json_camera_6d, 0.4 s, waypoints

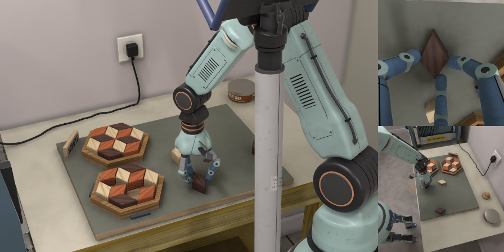R 12 132 1701, 2 84 55, -100 -4 9, 37, tips 0 -41 147, 17 9 147, -17 10 147. Base. Camera 1111, -1 -83 -55
{"arm": {"position": [0.012, 0.132, 1.701], "rotation": [-0.095, 0.547, -0.832, -0.995, -0.037, 0.089], "gripper": 0.037, "thumb": [0.000, -0.041, 0.147], "index": [0.017, 0.009, 0.147], "middle": [-0.017, 0.010, 0.147]}, "base": [0.000, 0.000, 0.000]}

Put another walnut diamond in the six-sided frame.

{"arm": {"position": [0.013, 0.139, 1.707], "rotation": [-0.095, 0.547, -0.831, -0.995, -0.038, 0.088], "gripper": 0.018, "thumb": [0.000, -0.034, 0.146], "index": [0.009, 0.004, 0.143], "middle": [-0.009, 0.004, 0.143]}, "base": [0.000, 0.000, 0.000]}
